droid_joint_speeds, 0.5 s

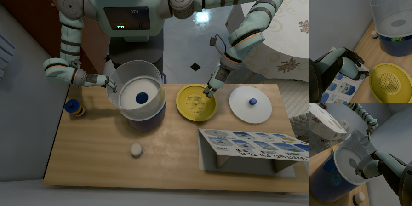R joints 43 24 -6 119 114 -106 11, 426 -51 229, 5 42 -91, 10 90 42, 0, tips 13 35 104, 17 45 104, 3 45 105. L joints 76 105 -58 118 128 -71 33, 439 323 262, -18 -6 -98, -91 39 15, 25, tips 13 -21 104, 18 -58 105, 4 -58 105. Torso joints 213. Base. Camera 734 145 783, -41 -4 -91, -2 100 -4

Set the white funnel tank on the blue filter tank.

[0.19, 0.10, -0.20, -0.03, -0.03, -0.08, 0.21, 1.00, 0.000, 0.000, 0.000, 0.000, 0.000, 0.000, 0.000, 0.000, 0.000, 0.00, 0.00, 0.00, 0.00, 0.00, 0.00, 0.00, 0.69, 0.000, 0.000, 0.000, 0.000, 0.000, 0.000, 0.000, 0.000, 0.000, 0.000, 0.000, 0.000, 0.000]
